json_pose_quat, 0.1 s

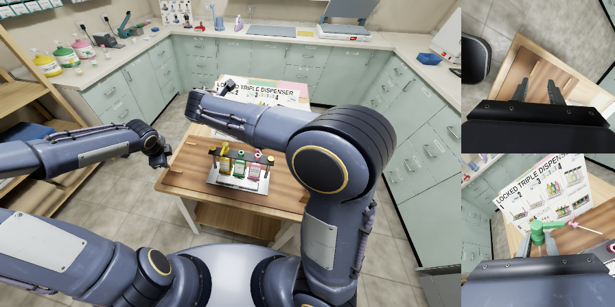R 568 30 294, 75 -23 -62, -51 -80 -31, 27. L 456 267 143, 32 5 -94, 92 23 33, 40. Base. Camera 50 3 674, 64 1 -77, 1 -100 0
{"right": {"position": [0.568, 0.030, 0.294], "rotation": [0.023, -0.845, 0.314, -0.433], "gripper": 0.027}, "left": {"position": [0.456, 0.267, 0.143], "rotation": [0.113, 0.610, 0.775, 0.122], "gripper": 0.040}, "base": [0.000, 0.000, 0.000]}

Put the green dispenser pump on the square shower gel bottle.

{"right": {"position": [0.543, 0.011, 0.299], "rotation": [-0.003, -0.847, 0.251, -0.468], "gripper": 0.000}}
